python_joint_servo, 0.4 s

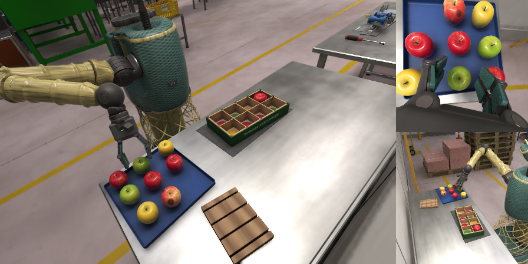R joints 154 68 32 131 83 68 68, 623 -369 85, 44 -8 -90, -18 -98 0, 72. Torso joints 499. Camera 1171 -386 599, -67 33 -67, 55 82 -14
arm.servo_j([2.679, 1.181, 0.565, 2.288, 1.449, 1.195, 1.186])
arm.gripper.move(0.072)
torso.move(0.499)

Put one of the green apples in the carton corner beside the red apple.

arm.servo_j([2.644, 1.192, 0.568, 2.298, 1.411, 1.186, 1.205])
torso.move(0.500)
